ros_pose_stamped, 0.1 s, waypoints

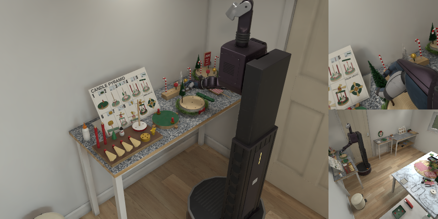R 462 -27 936, 43 78 -47, 87 -49 -2, 14, tips 12 20 104, 13 56 105, 5 38 53, -9 36 47, -19 35 43. Base. Camera -744 1185 1949, 62 -54 -57, -66 -75 -1
pose: {position: {x: 0.4624, y: -0.0269, z: 0.9364}, orientation: {x: -0.743, y: -0.426, z: -0.441, w: 0.269}}
gripper: {position: 0.0140}
thumb: {thumb_x: 0.0123, thumb_y: 0.0204, thumb_z: 0.1043}
index: {index_x: 0.0127, index_y: 0.0564, index_z: 0.1051}
middle: {middle_x: 0.0053, middle_y: 0.0378, middle_z: 0.0527}
ring: {ring_x: -0.0089, ring_y: 0.0357, ring_z: 0.0473}
little: {little_x: -0.0186, little_y: 0.0349, little_z: 0.0425}
base: {forward: 0.0000, left: 0.0000, turn_left: 0.000}

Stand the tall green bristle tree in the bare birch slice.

pose: {position: {x: 0.4619, y: -0.0271, z: 0.9311}, orientation: {x: -0.745, y: -0.424, z: -0.440, w: 0.269}}
gripper: {position: 0.0001}
thumb: {thumb_x: 0.0138, thumb_y: 0.0307, thumb_z: 0.1022}
index: {index_x: 0.0140, index_y: 0.0469, index_z: 0.1026}
middle: {middle_x: 0.0053, middle_y: 0.0378, middle_z: 0.0535}
ring: {ring_x: -0.0091, ring_y: 0.0359, ring_z: 0.0473}
little: {little_x: -0.0183, little_y: 0.0349, little_z: 0.0424}
base: {forward: -0.0001, left: 0.0001, turn_left: 0.000}
